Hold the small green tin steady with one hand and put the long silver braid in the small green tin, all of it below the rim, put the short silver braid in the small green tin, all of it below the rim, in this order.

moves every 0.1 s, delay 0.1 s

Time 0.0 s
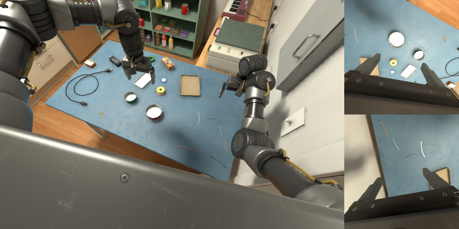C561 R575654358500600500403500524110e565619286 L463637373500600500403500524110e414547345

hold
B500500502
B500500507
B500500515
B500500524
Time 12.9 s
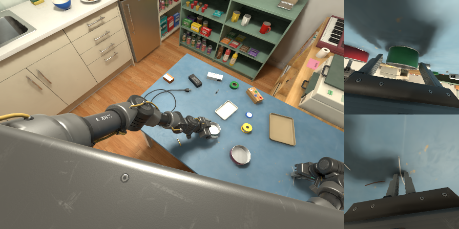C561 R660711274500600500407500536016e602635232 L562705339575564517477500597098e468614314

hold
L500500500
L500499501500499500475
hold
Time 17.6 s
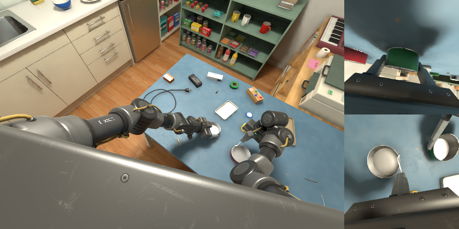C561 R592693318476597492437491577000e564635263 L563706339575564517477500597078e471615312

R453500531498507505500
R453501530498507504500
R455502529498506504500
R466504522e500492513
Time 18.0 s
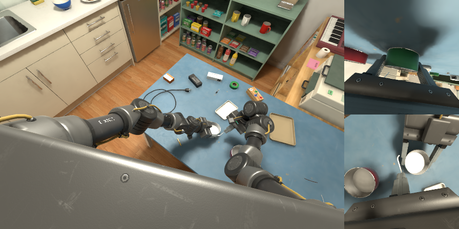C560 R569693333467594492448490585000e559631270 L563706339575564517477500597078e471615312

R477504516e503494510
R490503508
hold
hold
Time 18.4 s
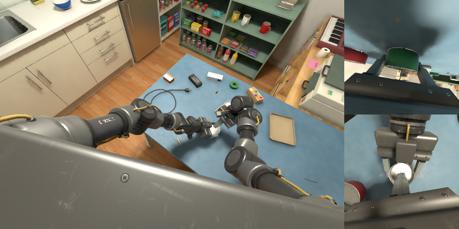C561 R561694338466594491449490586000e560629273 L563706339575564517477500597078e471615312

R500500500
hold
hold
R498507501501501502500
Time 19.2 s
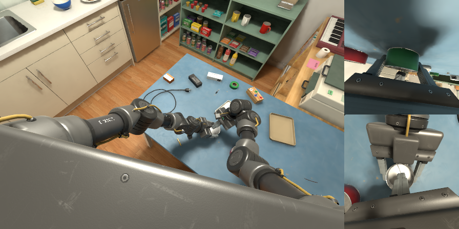C560 R559701339460592494451484586000e563629273 L563706339575564517477500597078e471616312

R495519502502501505500
R496516504503501503500
R500511505504501501500
R505506506506501497500
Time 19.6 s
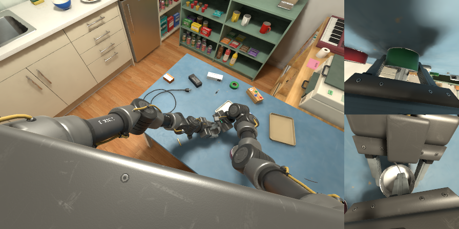C560 R557707340456590497453479586000e567628275 L563706339575564517477500597078e471615312

R509502508507502493500
R510501506505502491500
R509501502502501492513
R505500497498499496500
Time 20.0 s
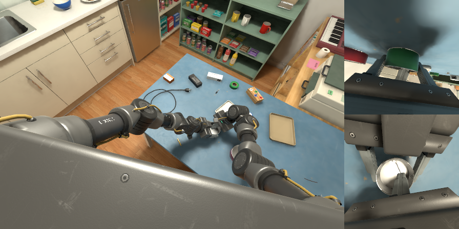C560 R561708343465593505452478585000e567630271 L563706339575564517477500597078e471616312

R501500494495499499500
R499499496495499500500
hold
hold
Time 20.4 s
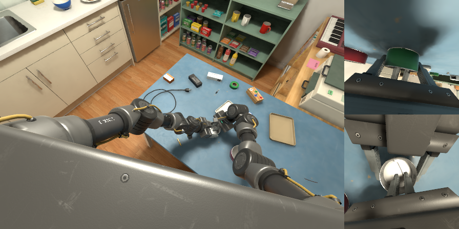C561 R562708341467594499451483585013e567630272 L563706339575564518477500597078e471615312

hold
hold
hold
R501491500
R503480500
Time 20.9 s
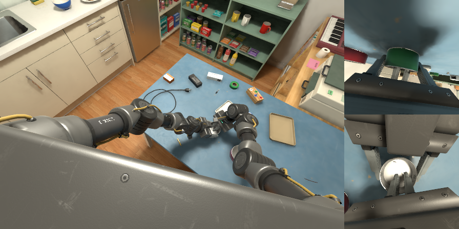C561 R562708341467594499451483585013e567630271 L563706339575564518477500597078e471615312

R506469499
R511465495500499499503
R524476485500498497500
R535491474500497496504
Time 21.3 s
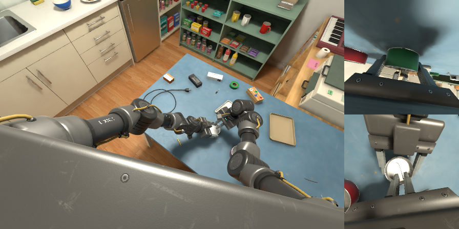C560 R564697340467595500450483585013e562631270 L563706339575564518477500597078e471616312

R541500467500497495500
R543502465500497495500
R543503466500497494500
R543503466500496494505
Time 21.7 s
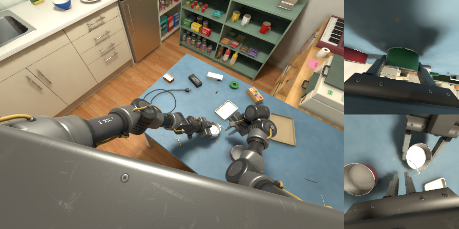C560 R583695326475597499445486583017e562635261 L563706339575564518477500597078e471616312

R542502466500496494500
R543502465500497494500e511505486
R543502466501497494500
R543503466501497495504
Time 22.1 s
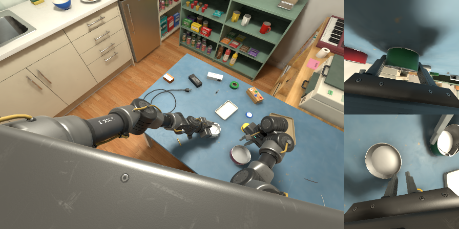C560 R599695314482598499441490580022e566638256 L563706339575564517477500597078e471616312

R543503466500497494500
R543502466500496494500
R542502466500495495500
R542502467500495495504
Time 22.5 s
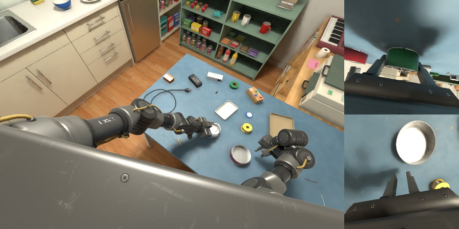C560 R619697297491600499435495576026e573640247 L563706339575564518477500597078e471616312

R542503467500494495500
R542503466501493496500
R542503466501492497500
R542503466500490498500
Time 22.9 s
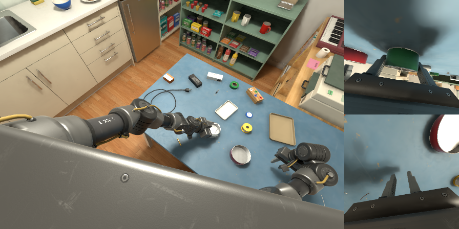C560 R634698285497600500429498571030e580640242 L563706339575564518477500597078e471616312

R541503467500488498500e535494484
R541504466500487499500
R541504465500486499500
R541504466500486500500
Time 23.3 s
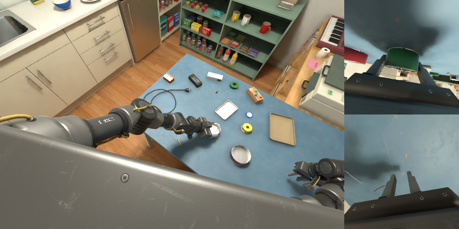C561 R654700268499600500417500556030e598637232 L563706339575564518477500597078e471615312

R541504467500485500500
R541504467500485500500
R540503467500486500500
R538503468500486499500
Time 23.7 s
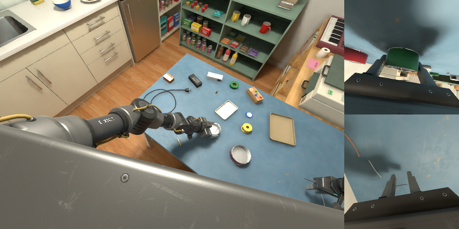C560 R670701256499600500408499538030e612631223 L563706339575564518477500597078e471615312

R531502474500489499500
R521502482500492500500
R511500491
hold
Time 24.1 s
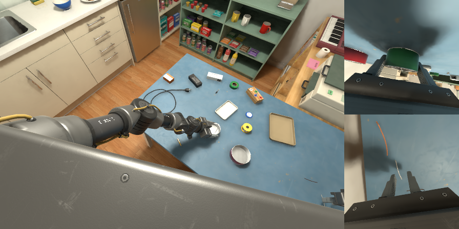C560 R683703244499600500402499522030e626621216 L563706339575564518477500597078e471615312

R500500500500500499500
hold
hold
R493499507500503500497
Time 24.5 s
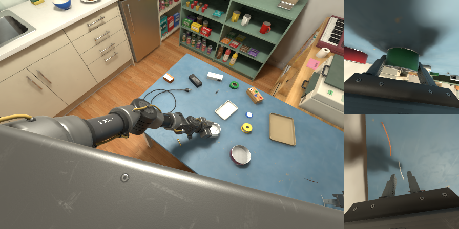C560 R684703244500600500402500522030e625621215 L563706339575564518477500597078e471616312

R484498516500506500493
R472497526500510500500
R465496533500514500487
R461496538500515500500
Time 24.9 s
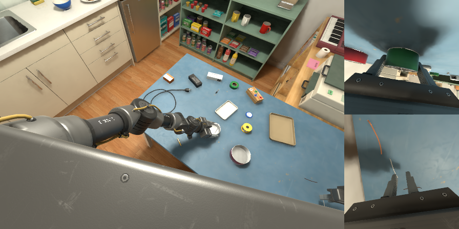C560 R675702252500600500405500532017e616628220 L563706339575564518477500597078e471616312

R460496539500515500495
R460496539500516501500
R459496538500516501497
R459496538500515500500
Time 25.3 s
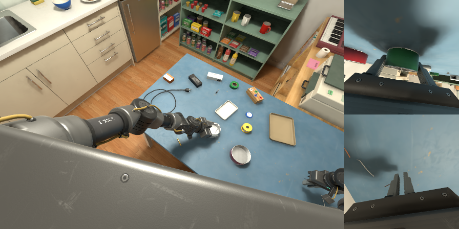C560 R659700268500600500415500553008e600636233 L563706339575564517477500597078e471616312

R459497539500515500500
R460497538500514500500
R460497538500512500492
R460498538500510500500
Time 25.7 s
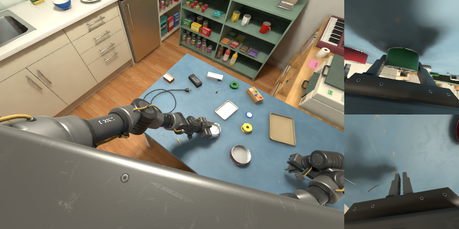C560 R642698284500600500428500570001e586639240 L563706339575564517477500597078e471616312

R460499538500509501500
R459499539500507501500
R460500538500506500500
R460501537500504500500
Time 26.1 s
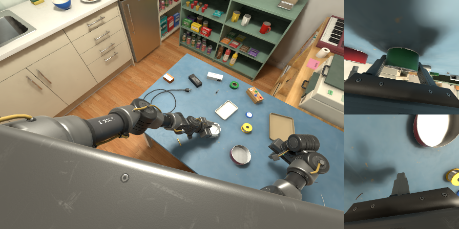C560 R627697298500600500437500577000e580640243 L563706339575564517477500597078e471615312

R460501537501503500500
R460501538501503500500
R460501538500503500500
R461501538500503501500
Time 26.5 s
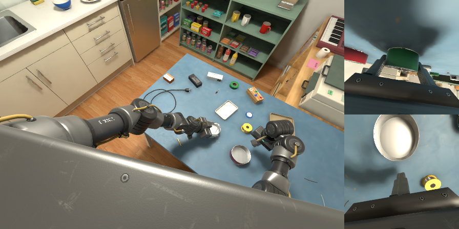C560 R607698316500600500442500581000e578639250 L563706339575564517477500597078e471615312

R461501538501502501500
R460501538501502500500
R460500538500503500500
R460500537500503500500
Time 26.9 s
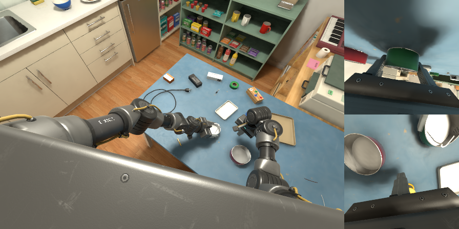C560 R591698332500600500445501583000e577635260 L563706339575564517477500597078e471615312

R462501535501502500500
R469501529501502500500
R479500520
R490499510
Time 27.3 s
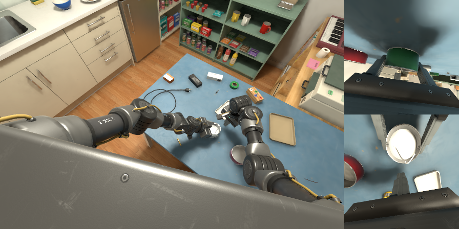C561 R577699345501600500447501585000e574630269 L564706339575564517477500597078e471615312

R497499504
hold
hold
R497504498
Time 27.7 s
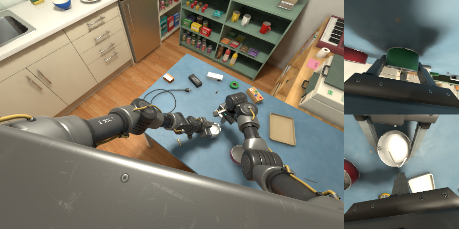C560 R575699347500600500448500585000e573629272 L563706339575564517477500597078e471615312

R495507496
R493506495
R493503495
R493501496
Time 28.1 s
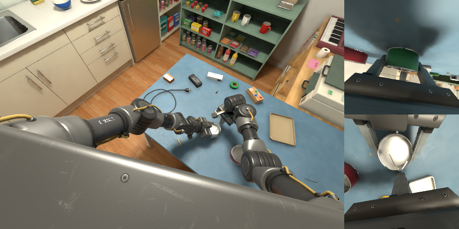C560 R572701346500600500448500585000e572630270 L563706339575564517477500597078e471615312

R493500496
R493500496
R493500495500500501500
R493500496499500503500
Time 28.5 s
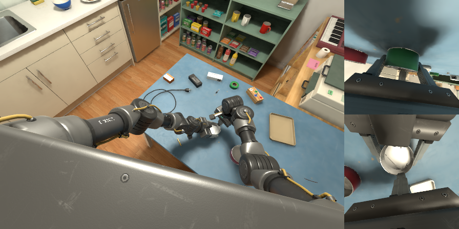C560 R570701344500600500448500585000e571631268 L563706339575564517477500597078e471615312

R492500496499500505500
R492499496499500506500
R493499496499500505500e496499501
R496500498499500503500e499499502
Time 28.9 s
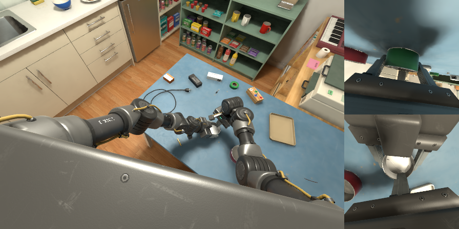C560 R566700342493600499448497585000e568632268 L563706339575564517477500597078e471615312

hold
hold
R500499500
hold
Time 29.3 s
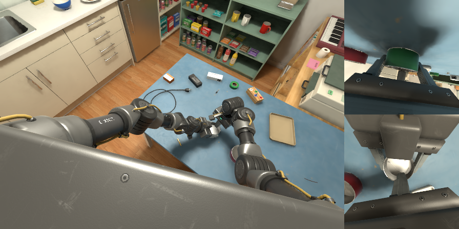C560 R566700342491600498448497585000e568632268 L563706339575564517477500597078e471615312

R501499499
R507496495500500498500
R515491489501500496500
R526489480501499494500
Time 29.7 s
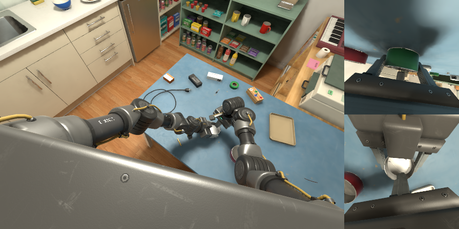C561 R567700341492600498448498585000e568632267 L563706339575564517477500597078e471615312

R535489473501499494510
R539494469501498496508
R541499468500497499510
R541501467500496500500
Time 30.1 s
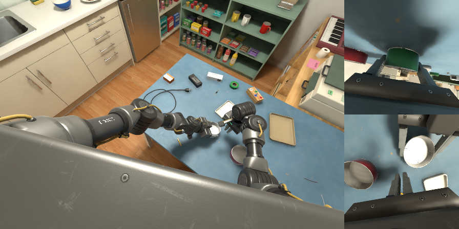C560 R582695329500600500446500584006e571638253 L563706339575564517477500597078e471616312

R541502466500496500506
R541502466499496499500
R541502466499497499504
R541502466500497500500
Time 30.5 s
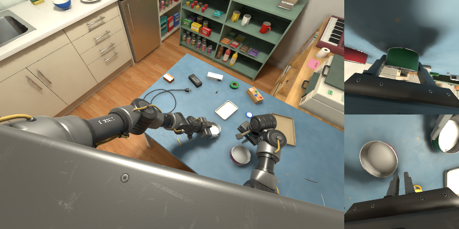C560 R597696316500600500441500581014e571640247 L563706339575564517477500597078e471615312

R540502467500497500504
R541501467499496500500
R541501467499496499505
R541502466500496499500e512499496
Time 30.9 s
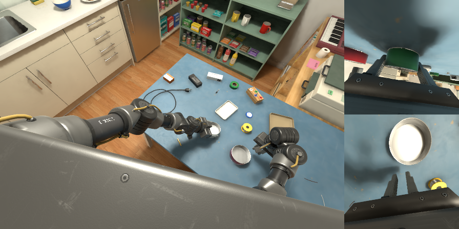C560 R614697302499600500438499578022e572641242 L563706339575564517477500597078e471616312

R540502466500495500500e515499497
R541502467500493500500
R541502467499492500500
R540503466499491500500
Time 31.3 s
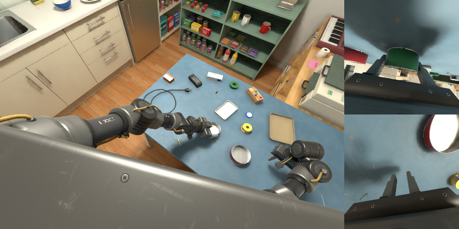C560 R634698286500600501430499572027e581641239 L563706339575564517477500597078e471616312

R540503467500490499503
R541503466500488499500
R540503466500487500500
R541504466500486500500
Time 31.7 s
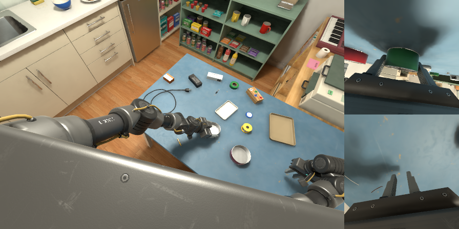C560 R649699274500600500421500562030e589639236 L563706339575564517477500597078e471616312

R541504467500485500500
R541504466499485500500
R540503467500485500500
R539503467500485499500
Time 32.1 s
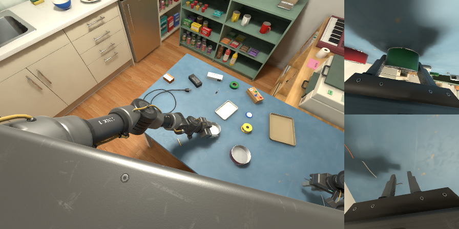C560 R668701257499600500409499541030e610632224 L563706339575564517477500597078e471616312

R538503468500486499500
R530503475500489500500
R521501483500493500500
R510500492500496499500
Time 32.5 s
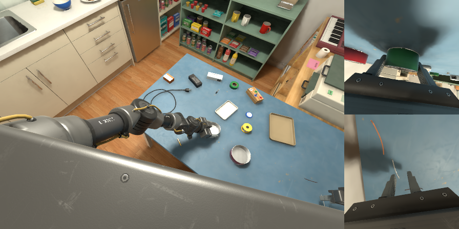C560 R682703246499600500403499523030e623623217 L563706339575564518477500597078e471616312

hold
hold
hold
R500507500500500500494
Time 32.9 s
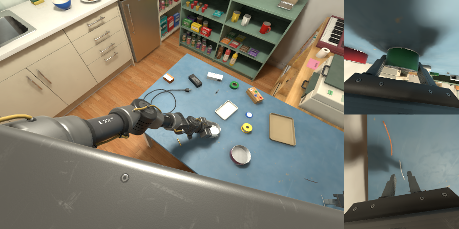C560 R684703244500600500402500521030e624622216 L563706339575564517477500597078e471616312

R500513500500500500489
R500514501
R500512501
R500510500
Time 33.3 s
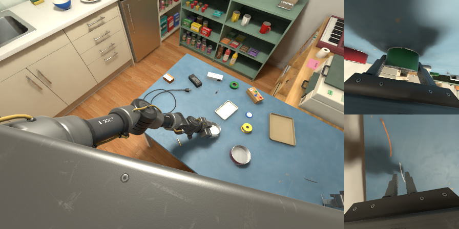C560 R684707244500600500402500521019e625622217 L563706339575564517477500597078e471616312

R500508500500500500496
R499507500
R499507500
hold
